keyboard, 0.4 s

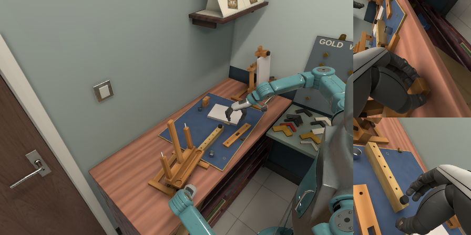R 282 761 881, -8 100 3, -98 -9 18, 44, tips 15 17 124, 24 76 125, 6 76 125. L -14 878 479, -29 94 18, -53 0 -85, 23, tips 16 -27 124, 24 -66 126, 7 -66 125. Base. Camera 1696, -4 64 77, 100 6 0

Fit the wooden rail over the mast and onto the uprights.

R> x1 L> a19 s7 e2 x15 thumb 1 -9 -5 index -1 5 -2 middle -1 5 -2
